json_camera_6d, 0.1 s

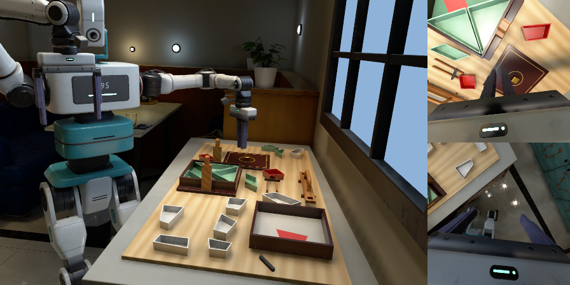R -380 -68 902, -3 96 28, -78 15 -61, 128. L 119 12 1431, 0 96 29, -51 -25 83, 15. Base. Camera 519, 4 -96 -27
{"right": {"position": [-0.380, -0.068, 0.902], "rotation": [0.622, 0.236, -0.746, -0.782, 0.146, -0.606], "gripper": 0.128}, "left": {"position": [0.119, 0.012, 1.431], "rotation": [-0.861, 0.142, -0.488, -0.508, -0.247, 0.825], "gripper": 0.015}, "base": [0.000, 0.000, 0.000]}

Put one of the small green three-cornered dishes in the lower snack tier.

{"right": {"position": [-0.380, -0.068, 0.902], "rotation": [0.622, 0.236, -0.746, -0.782, 0.145, -0.606], "gripper": 0.128}, "left": {"position": [0.163, 0.011, 1.475], "rotation": [-0.650, 0.226, -0.726, -0.760, -0.185, 0.623], "gripper": 0.015}, "base": [0.000, 0.000, 0.000]}
